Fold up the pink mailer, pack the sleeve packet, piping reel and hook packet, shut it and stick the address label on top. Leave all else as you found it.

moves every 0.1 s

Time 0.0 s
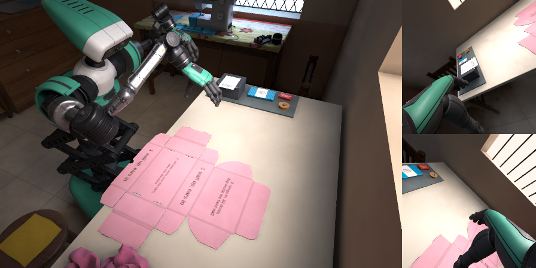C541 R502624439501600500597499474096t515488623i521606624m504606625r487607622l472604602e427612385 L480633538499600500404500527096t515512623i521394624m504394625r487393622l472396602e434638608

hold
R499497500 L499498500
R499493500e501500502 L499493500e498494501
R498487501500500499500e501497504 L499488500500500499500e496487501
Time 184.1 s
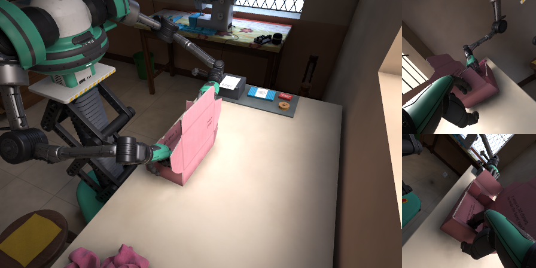C541 R466666391511599501551493586026t515526625i524567626m506567625r490539565l478539560e371629382 L501658460484582445530557576043t516477624i523419626m506420624r490460563l479461557e461606557

Rr501500507 L494500483500502501500t499510500i500497500m501496501r500500502l500500502
L496501486500502500500t499518501i501494500m501492502r500500502l500500502
L496501487500503500500m501492502
L496500486t500503500i501500500m500500501r500500501l500500501
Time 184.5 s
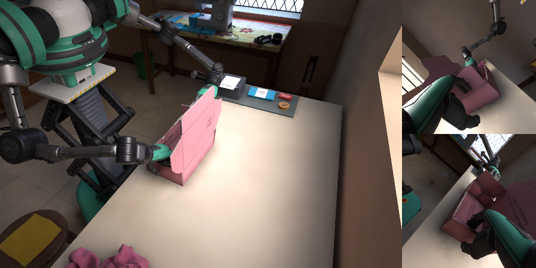C541 R466666391511599501551493586026t515526625i524567626m506567625r491539565l478539560e371629382 L499657454482582445532557575061t515491625i524416626m507414626r490460565l479461559e462608553

L496501486500502500500m500502500r500500501
Rr499501508 L496501486500503500500t500497500m500501499
L496501485500503500500t500493500i500502500m500502499r500500499l500500499
L496501484501503500500t501488499i499505500m500504499r500500497l500500497
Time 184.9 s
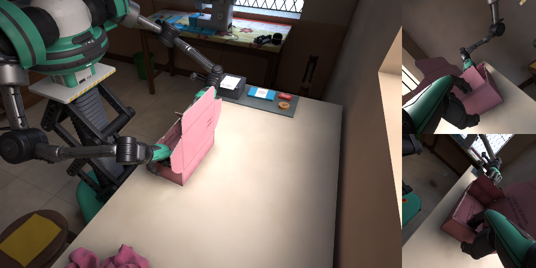C541 R466666391511599501551493586026t515526625i524567626m506567625r490539565l478539560e371629382 L496657449480582445535558574052t515486625i524421625m507416625r490460565l479461559e463609550

L495501483501504500500t501482497i499507499m499509498l501500497
L494502483t500504500i500497500m500502500r500500502l500500501
L493504482i500491501m500499501r500500502l500500502
L493505482t499511501i501487502m500498501r500500502e502501493
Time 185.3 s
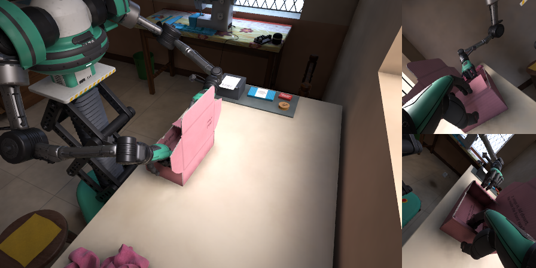C541 R466666391511599501551493586026t515526625i524567626m506567625r490539565l478539560e371629382 L493657443479582446537558573050t515485624i523421625m506420625r490460565l478461559e464610546

L493504483i501491501l500500501e502500494
L495502487t500501500i500497500e502501496
Li500502500
Rr500502507 Li500504500m500499501
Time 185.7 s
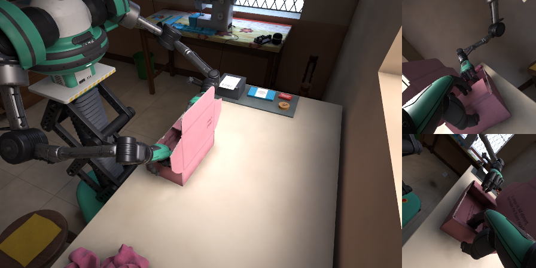C541 R466666391511599501551493586026t515526625i524567626m506567625r490539566l478539560e371629382 L491657439479582447538557573053t515487624i524417625m506420625r490460566l478461559e465610544

hold
hold
Rr500501507 L501500497t500498500m500501500
L500499495501500500500t500493500i499503500m500503500r500500499l501500499
L499501494506501498500t501488499i499505499m500505499r500500497l501500497
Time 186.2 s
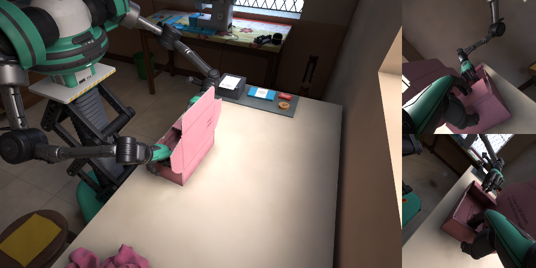C541 R466666391511599501551493586026t515526625i524567626m506567625r490540565l478539560e371629382 L491656439479582447538557573049t515485624i524420626m506421625r490460565l479461559e465610544

L499503494511501495500i500505500m500505500
L499504493513500494500t500502500i501500500m500500501r500500502l500500501
L498505492513500494500t500502500i500501500m500501501
L499507494511500495500t500496500i500501500r500499502
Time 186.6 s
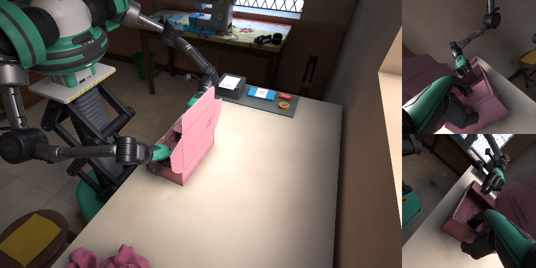C541 R466666391511599501551493586026t515526625i524567626m506567625r490540565l478539560e371629382 L490658438486591461542541581046t515484624i524423625m506423625r490460565l479461559e468606543

L501509497509500496500t501491499i500503500m500502499r500499498l500499498
L502510498507500497500r500500497
L501510498506500497500t501492499i500503500m500504499r500500497
L501508499502500499500r499500497l500500498
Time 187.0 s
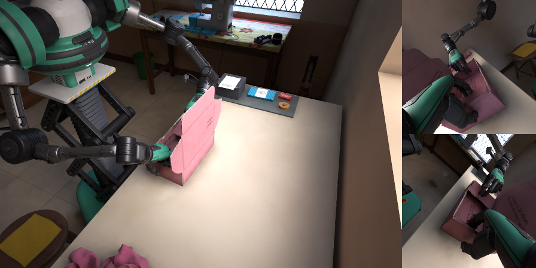C541 R466666391511599501551493586026t515526625i524567626m506567625r490540565l478539560e371629382 L490661438492596472544529585040t515480624i524425625m506425624r491460563l479460557e470604542

L502506500498500501500t500495500m500502500
L502506500496500503500r500499498
L502507500496500503500t500494500i499504500m500503500
Rr499500507 L502506499496500503500i499504499
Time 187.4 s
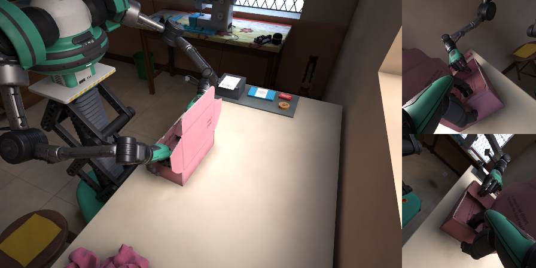C541 R466666391511599501551493586026t515526625i524567626m506567625r490540565l478539560e371629382 L491662438489594468543533584037t515479624i524426625m506426625r490459561l478460555e469605542

L503507499496500502500
L503506498496500502500t501495499
L503506498496500502500i500502500e498504498
L502505498497500502500e499502498
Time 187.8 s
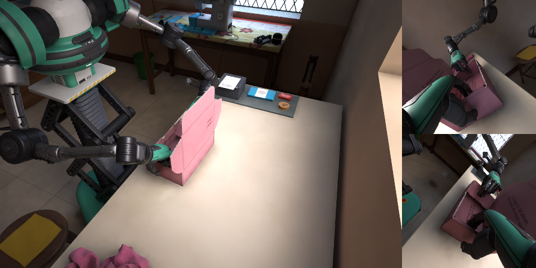C541 R466666391511599501551493586026t515526625i524567626m506567625r490540565l478539560e371629382 L491664439487592463542539582035t515477624i523428625m506428625r490459560l478460555e467607542

Rr500500507
hold
Rr501501507
L501503497
L501505497
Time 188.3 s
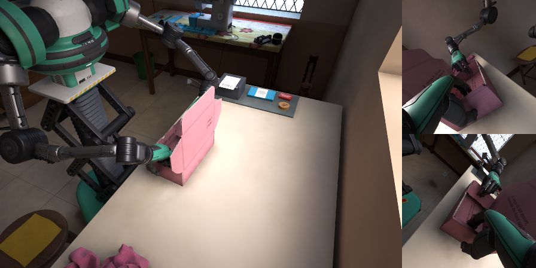C541 R466666391511599501551493586026t515526625i524567626m506567625r491540565l478539560e371629382 L491664439486591462542540581034t515477624i523428625m506428625r490459560l478460555e467607542

L501507497
L501509497l501500499
L501510497
hold
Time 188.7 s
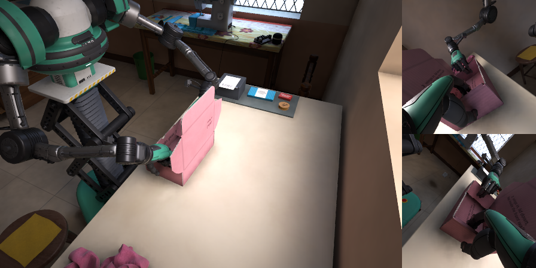C541 R466666391511599501551493586026t515526625i524567626m506567625r491540565l478540560e372629382 L491665439487591461542541581034t515477624i523428625m506428625r490458559l479460555e467608541

Rr499500507 L501510498
hold
Lt500495500i500501500
L501510498501500502500
L501512497505500500500t500495499
L500514496508500498500
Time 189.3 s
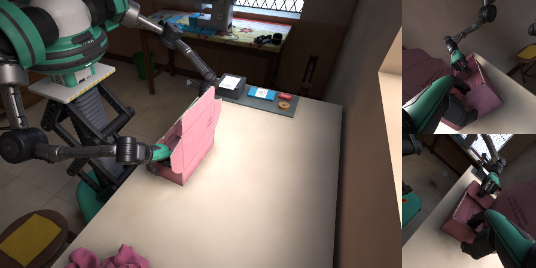C541 R466666391511599501551493586026t515526625i524567626m506567625r490539566l478540560e372629382 L491665438489592463543538582034t515477624i524428625m506428625r490458558l479460554e468607541

L500516496510500497500
L500518496510500498500l500500501
L499519496510500499500
Rr500501507 L499519497510500499500t500495500
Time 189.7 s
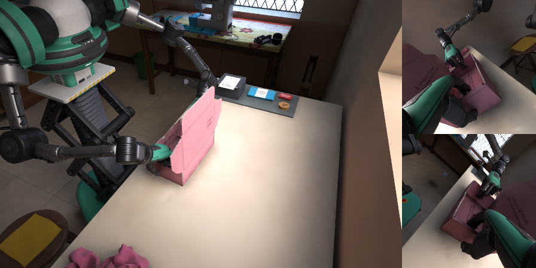C541 R466666391510599501551493586026t515526625i524567626m506567625r490539566l478540560e372629382 L492666438496597474545525586033t516477624i523429625m506429625r490458555l479460555e470604540

L499519497510501500500t500492499i500503499m500502499l500499500
L500519498509501500500t500490499m500503500r500501504l500499499
L500518498508500500500t500489498i500504499m500503499l500499498
L500517498507500500500t501488498m500503500r499500503
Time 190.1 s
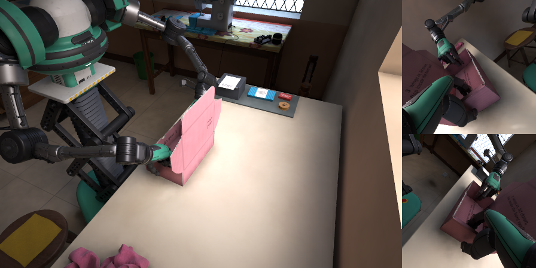C541 R466666391510599501551493586026t515526625i524567626m506567625r490540566l478540560e372629382 L492668438502599485546513588029t515476624i523432624m506431624r490458554l478459554e472602538

Rr500501506 L500516498507500501500t501488497i500502500m500502499l501500498e504498490
L500516498507500501500t501487497r500500503l501499499
Ll500499499
Lr500499503l500499499
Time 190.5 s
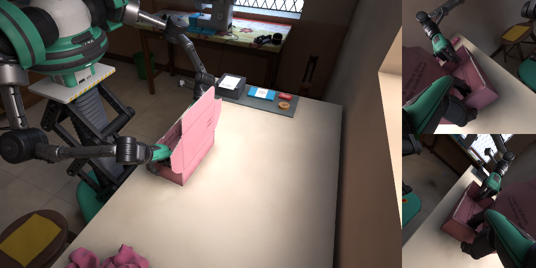C541 R466666391510599501551493586026t515526625i524567626m506567625r490540566l478539560e372629382 L492669438505600492546505589026t516475624i523434624m506433623r490457553l478458552e474599536

hold
Rr499500506
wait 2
L500509501t501485497i499502500m500502500
L501504503t501484496i499503500
L501500504t502478493i499505498m500505498
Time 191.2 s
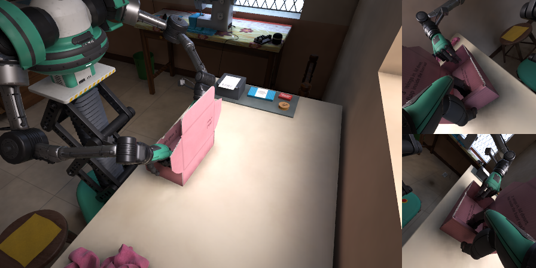C541 R466666391510599501551493586026t515526625i524567626m506567625r490539565l478539560e372629382 L492668439505600493546504589023t515473624i523435624m506435623r490457554l478458551e474599536

L501496505t502478493i500505498r500501502
L501496503t503476492i500509498m500508498
Rr500501507 Lr500501501
Lt502477491i499511497m499509497
